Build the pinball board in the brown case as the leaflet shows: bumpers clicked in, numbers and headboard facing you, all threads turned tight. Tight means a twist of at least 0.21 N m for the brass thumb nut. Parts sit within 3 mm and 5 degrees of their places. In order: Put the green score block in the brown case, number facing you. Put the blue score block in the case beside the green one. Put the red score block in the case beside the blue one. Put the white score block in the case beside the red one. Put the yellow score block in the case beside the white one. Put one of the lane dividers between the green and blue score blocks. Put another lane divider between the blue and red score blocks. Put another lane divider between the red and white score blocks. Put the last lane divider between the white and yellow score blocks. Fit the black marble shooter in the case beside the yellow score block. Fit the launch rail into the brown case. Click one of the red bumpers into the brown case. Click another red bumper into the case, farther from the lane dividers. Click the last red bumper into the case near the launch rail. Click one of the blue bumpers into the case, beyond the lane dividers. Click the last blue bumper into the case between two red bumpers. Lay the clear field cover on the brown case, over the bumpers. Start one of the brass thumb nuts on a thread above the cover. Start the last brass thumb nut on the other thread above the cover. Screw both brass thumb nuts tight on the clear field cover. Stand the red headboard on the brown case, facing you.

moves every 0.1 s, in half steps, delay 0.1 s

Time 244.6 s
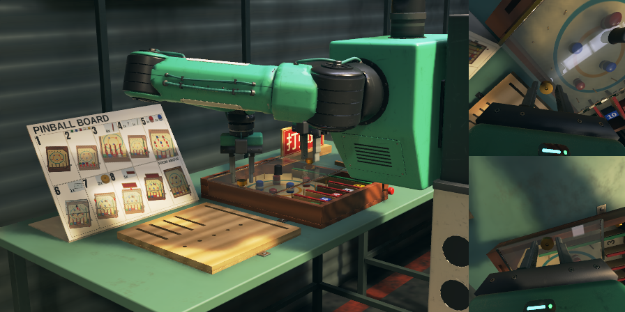C513 R556615721501600500565499424037e645562746 L505615666501600499600499497037e455534591

R504422538 L483448479500494500500
R503418572500496500500 L463454461502486501500
R503432600500494500488 L442474443500476500540
R503460622500494500500 L421488427500470500540e478494399
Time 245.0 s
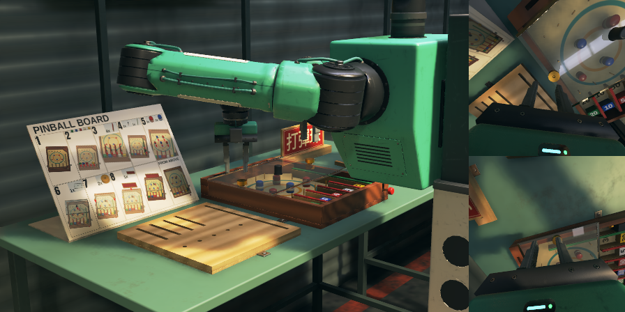C513 R557601732501600500566499425037e647556747 L499607660500600500600500504037e453530584

R505482630500494500500 L409496416500466500540e480496381
R506494636501494498500 L406498409500464500540e486504376
R506496636503494499500 L405498408500462500530e496504380
R504500635502494501500 L405500408500462500500
